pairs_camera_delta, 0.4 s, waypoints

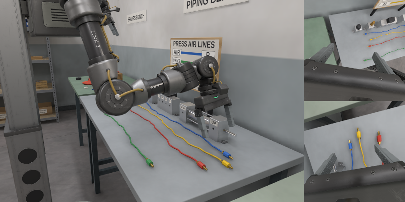R 224 92 709, 25 97 6, -87 25 -43, 110. L -244 -456 1424, 43 88 22, 0 24 -97, 110. Base. Camera 394, 1 -96 -28

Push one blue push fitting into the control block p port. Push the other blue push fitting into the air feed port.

R: position x=+0 y=+0 z=+0 | L: position x=+33 y=+51 z=+15 rotation rx=+9.7 ry=+13.2 rz=-19.1 | base forward=+0 left=+0 turn_left=+0.0
